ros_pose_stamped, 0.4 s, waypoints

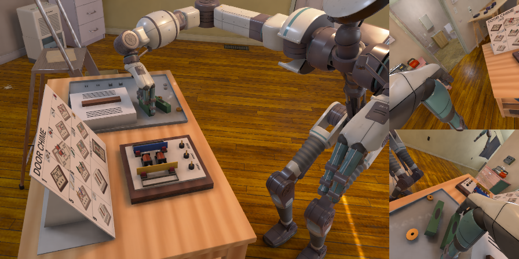R 574 -548 39, -1 0 -100, 14 99 0, 80, tips 22 -11 153, 22 125 154, 8 54 93. L 617 291 294, 0 0 -100, -100 -9 0, 119, tips 22 14 152, 30 -130 154, 6 -130 154. Base. Camera 1180 470 732, -54 -62 -57, -78 63 5
right_pose: {position: {x: 0.5735, y: -0.5479, z: 0.0387}, orientation: {x: -0.068, y: -0.998, z: 0.001, w: 0.003}}
right_gripper: {position: 0.0799}
right_thumb: {thumb_x: 0.0217, thumb_y: -0.0107, thumb_z: 0.1528}
right_index: {index_x: 0.0218, index_y: 0.1249, index_z: 0.1543}
right_middle: {middle_x: 0.0082, middle_y: 0.0544, middle_z: 0.0928}
left_pose: {position: {x: 0.6170, y: 0.2911, z: 0.2945}, orientation: {x: -0.738, y: 0.675, z: -0.002, w: 0.000}}
left_gripper: {position: 0.1190}
left_thumb: {thumb_x: 0.0215, thumb_y: 0.0136, thumb_z: 0.1519}
left_index: {index_x: 0.0299, index_y: -0.1296, index_z: 0.1536}
left_middle: {middle_x: 0.0058, middle_y: -0.1302, middle_z: 0.1545}
base: {forward: 0.0000, left: 0.0000, turn_left: 0.000}

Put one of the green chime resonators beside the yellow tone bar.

right_gripper: {position: 0.0694}
right_thumb: {thumb_x: 0.0217, thumb_y: -0.0047, thumb_z: 0.1528}
right_index: {index_x: 0.0218, index_y: 0.1194, index_z: 0.1545}
right_middle: {middle_x: 0.0081, middle_y: 0.0548, middle_z: 0.0931}
left_pose: {position: {x: 0.6172, y: 0.2911, z: 0.2943}, orientation: {x: -0.738, y: 0.675, z: -0.002, w: 0.000}}
